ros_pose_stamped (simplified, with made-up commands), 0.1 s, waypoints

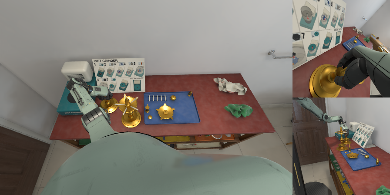R 709 51 120, 1 -1 -100, -10 -99 1, 25, tips 20 32 149, 31 76 149, 8 75 150, -14 51 68. Base. Head -23 57. Camera 96 -27 939, 50 -22 -84, -40 -92 0
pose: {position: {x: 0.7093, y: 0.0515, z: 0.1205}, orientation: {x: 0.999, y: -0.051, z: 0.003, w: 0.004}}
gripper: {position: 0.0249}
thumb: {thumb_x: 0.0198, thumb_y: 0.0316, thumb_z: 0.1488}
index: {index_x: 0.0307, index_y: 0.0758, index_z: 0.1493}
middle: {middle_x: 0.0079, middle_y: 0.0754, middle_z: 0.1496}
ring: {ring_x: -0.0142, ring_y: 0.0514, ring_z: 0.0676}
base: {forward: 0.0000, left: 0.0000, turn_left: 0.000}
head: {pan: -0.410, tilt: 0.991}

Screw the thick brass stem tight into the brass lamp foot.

pose: {position: {x: 0.7083, y: 0.0503, z: 0.1211}, orientation: {x: 0.999, y: -0.038, z: 0.004, w: 0.000}}
gripper: {position: 0.0101}
thumb: {thumb_x: 0.0193, thumb_y: 0.0340, thumb_z: 0.1483}
index: {index_x: 0.0307, index_y: 0.0753, index_z: 0.1488}
middle: {middle_x: 0.0080, middle_y: 0.0744, middle_z: 0.1487}
ring: {ring_x: -0.0142, ring_y: 0.0520, ring_z: 0.0676}
